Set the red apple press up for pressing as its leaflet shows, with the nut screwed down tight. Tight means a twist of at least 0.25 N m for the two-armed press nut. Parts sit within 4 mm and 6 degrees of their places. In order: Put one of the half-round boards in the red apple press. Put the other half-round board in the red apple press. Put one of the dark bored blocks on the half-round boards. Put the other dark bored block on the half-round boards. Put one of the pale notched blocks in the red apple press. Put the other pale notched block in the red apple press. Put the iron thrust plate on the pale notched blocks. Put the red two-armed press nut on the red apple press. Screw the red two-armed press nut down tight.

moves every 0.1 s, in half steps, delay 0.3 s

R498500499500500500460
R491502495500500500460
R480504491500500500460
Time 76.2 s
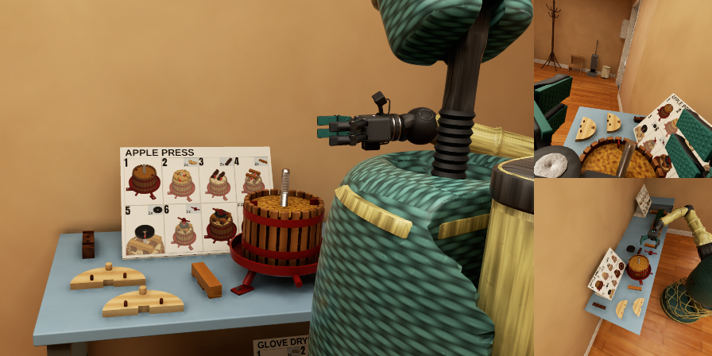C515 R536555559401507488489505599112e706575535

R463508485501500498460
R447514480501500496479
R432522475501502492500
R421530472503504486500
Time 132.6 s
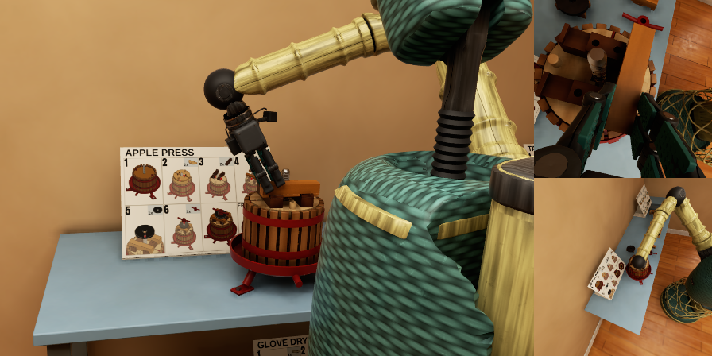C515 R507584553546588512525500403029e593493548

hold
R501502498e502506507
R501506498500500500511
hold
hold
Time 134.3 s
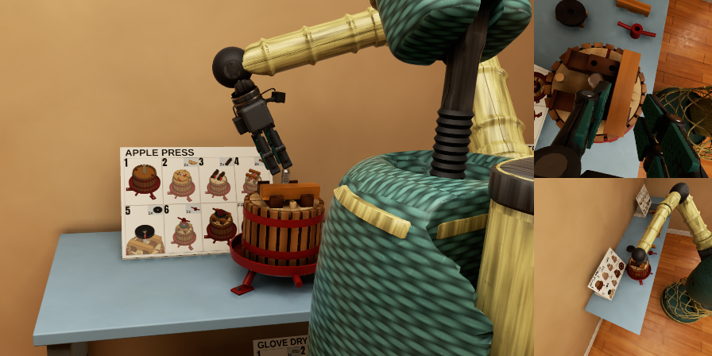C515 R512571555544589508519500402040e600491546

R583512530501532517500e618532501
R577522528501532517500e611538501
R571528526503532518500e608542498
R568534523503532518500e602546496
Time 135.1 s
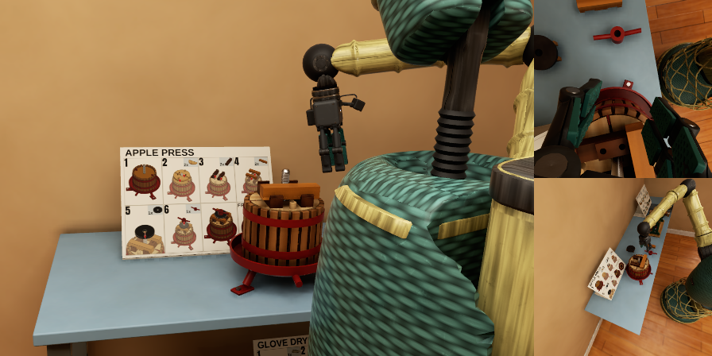C515 R547575567518598495473500404060e650503547

R559538520510532516500e594586491
R559538520511530516500e595616500
R561538520512530515500e593632499
R561538520513532513500e583630492
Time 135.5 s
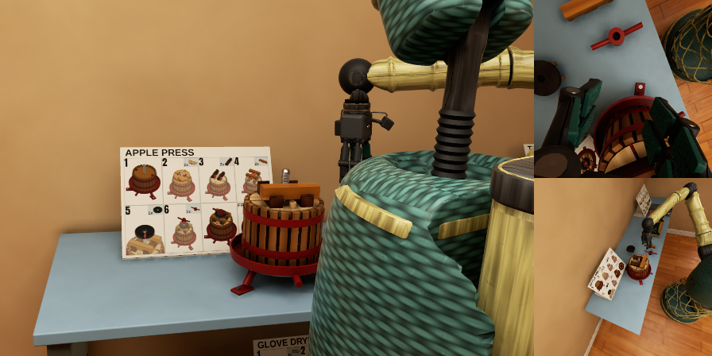C515 R560584572504600497451500413060e671516544

R561538520513532513500e575630483
R560538522513532513500e568620474
R560544522513532511500e563624470
R561546527516530509500e554620465
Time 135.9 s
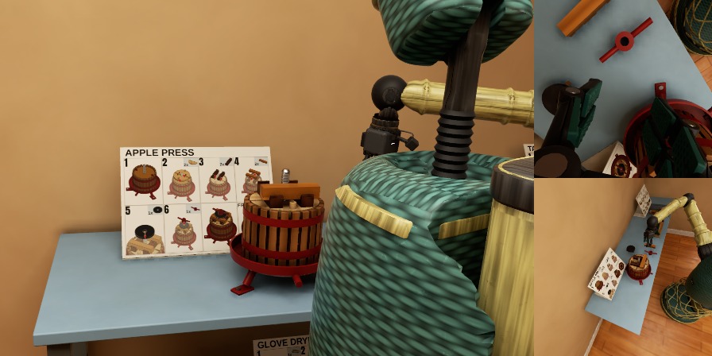C515 R573592576493600507432500427060e691542543

R563548527516530509500
R562550529518532508500
R564554530518532508500
R565560534517532506500e530604447
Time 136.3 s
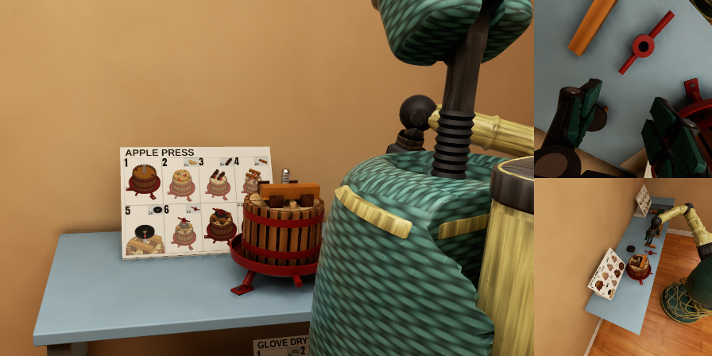C515 R587602582487597519417499445060e704570536

R566566537518530504500e528594442
R556570535516526503500
R545568530514522503500
R527556521508514501500
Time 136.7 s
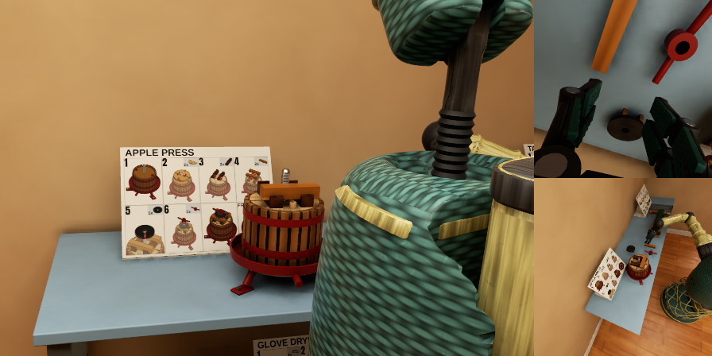C515 R601614589487593534406499466060e713595525

R513540513
R502520507
R499506502
hold
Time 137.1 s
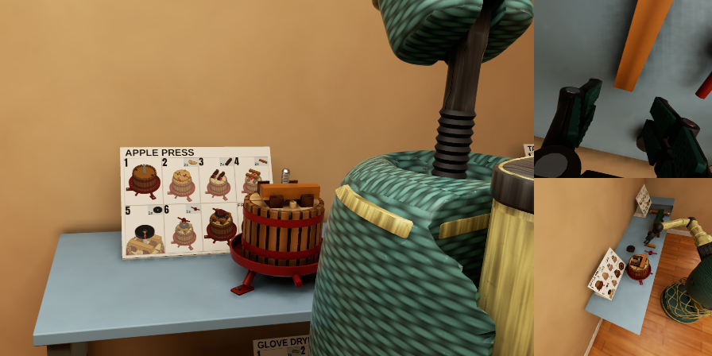C515 R609628595490590542402499479060e716608515

hold
R498512506
R496528513
R494540517
R496542520
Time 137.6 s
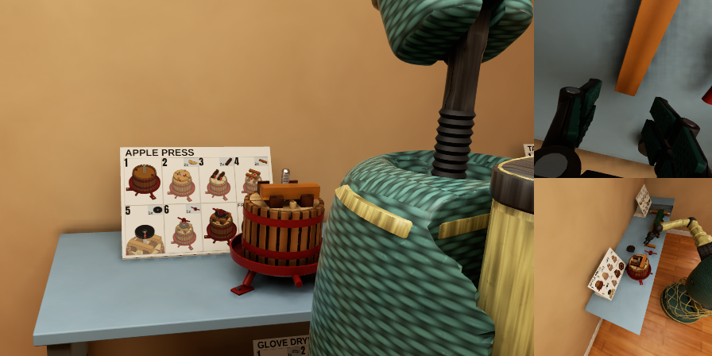C515 R610630595491590543402500479060e716609515

R495536515
R496524511e499502502
R498512506
hold
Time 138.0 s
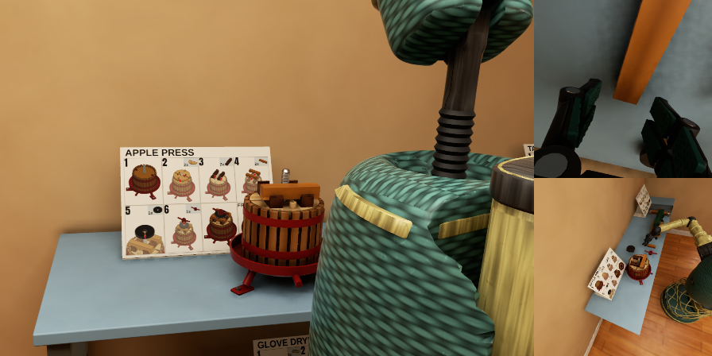C515 R609637599491590542402500479060e716607516

hold
R498500499500498500460
R498500499500498500460
R498498499500500500460
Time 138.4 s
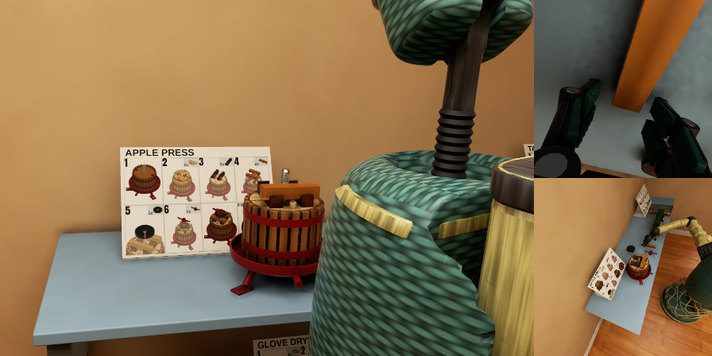C515 R608641601491590543402500479060e716607516

R499498497500500500460
R500498500500500500490
R500498500500500500490
R498498499500500500490
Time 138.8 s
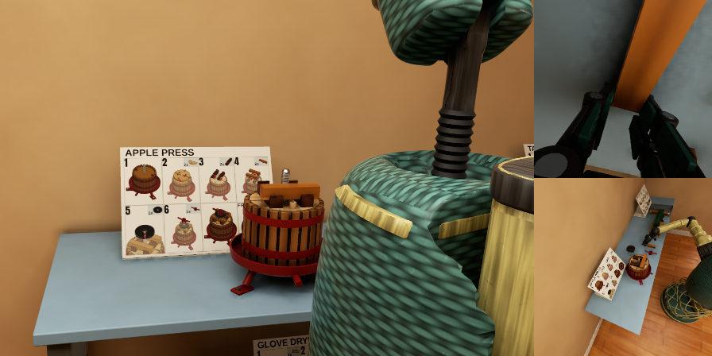C515 R608641601490590543402500478029e716607516

hold
hold
hold
hold
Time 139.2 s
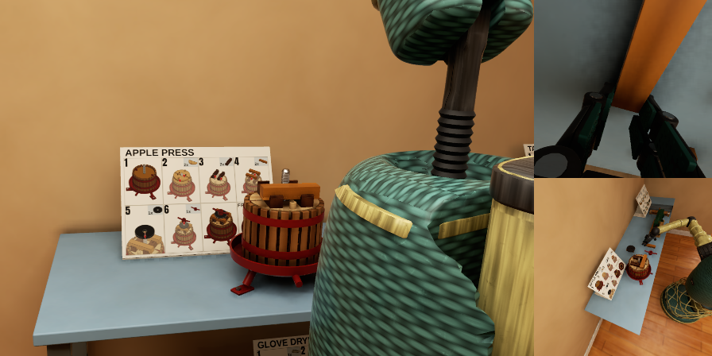C515 R608641601490590543402500478029e716607516

hold
R499484497
R495468496
R484448491500496500500
R474434483501492498500
R462424475501484498500
R449416470500478500500
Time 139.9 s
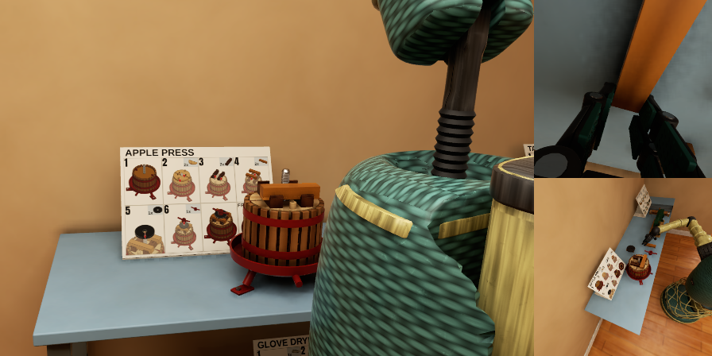C515 R608638600490590543402499478029e716607517

R442416466497472501500
R436418464498468499500
R432422465500466500500
R429424466499464502500
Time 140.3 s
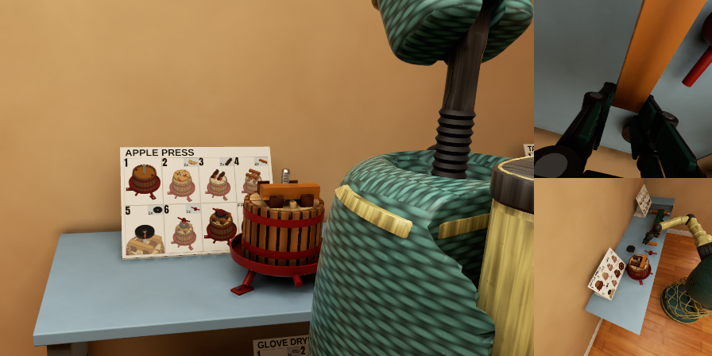C515 R600622596486590542405500468029e714599522

R429428468497462501500
R427432472499462502500
R426434475499462502500
R423438477499462502500
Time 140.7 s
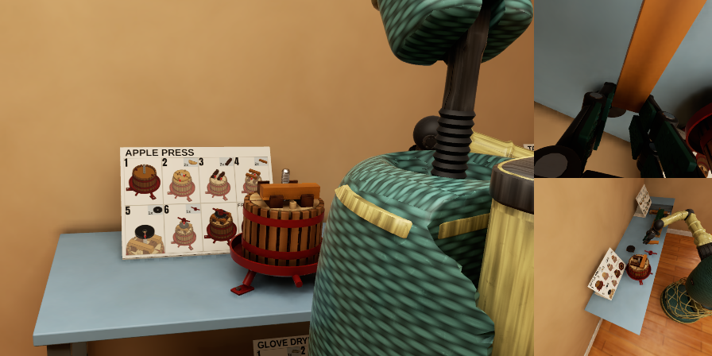C515 R586605588477590537416501446029e710584530

R422442482499462502500
R418448487499462502500
R416452493499462502500
R413456496499462502500
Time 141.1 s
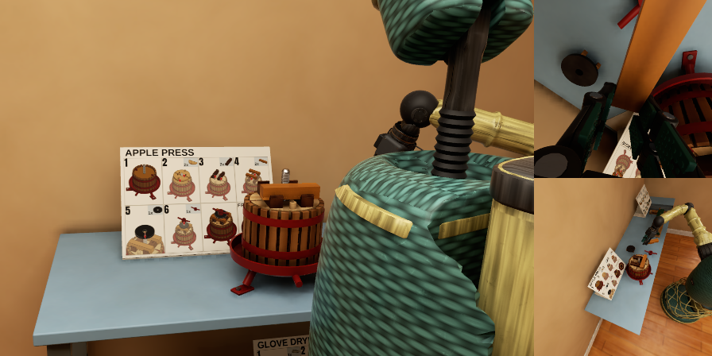C515 R571591583467590529434500425029e703566537

R411458500499462502500
R408462503499462502500
R406462505499462502500
R403464501499462502500
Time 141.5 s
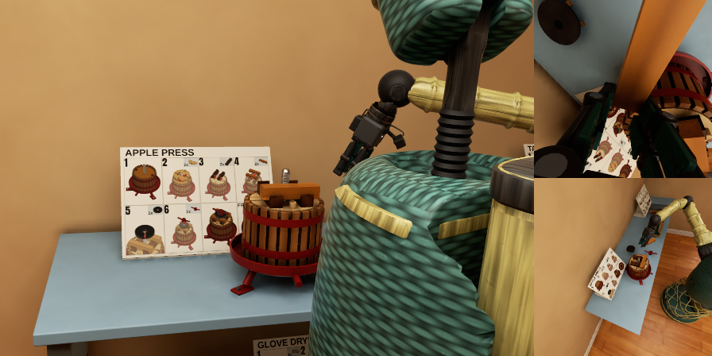C515 R553581581460590519457500409029e692547544

R400466496499462502500
R398470491499464502500e405458538
R393482486499466502500e403468539
R395498480499468502500e404474536
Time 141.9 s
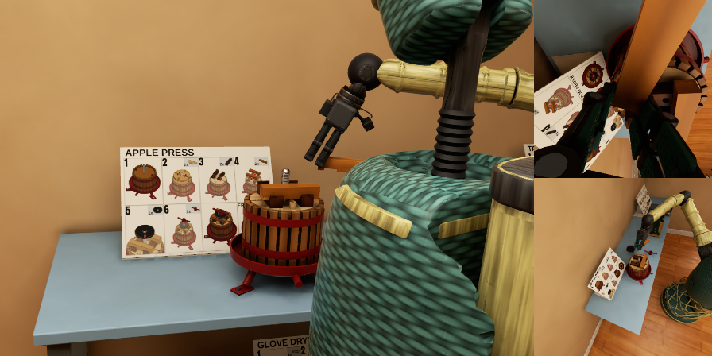C515 R533573581457590506485500401029e675531551

R405516475501472503500e413486532
R418530473501476503500
R440542478499482502500
R460546482500488500500
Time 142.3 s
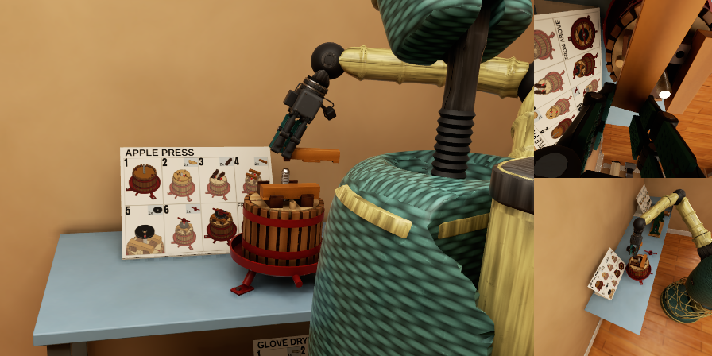C515 R511569578457590495510499401029e654523559

R477540488500494500500
R490530492
R497516495
hold
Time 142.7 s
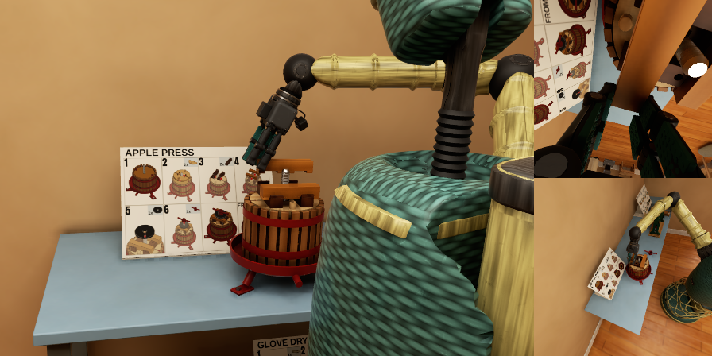C515 R498577573457590489524499403029e641523564

hold
hold
R500504500
R498506499
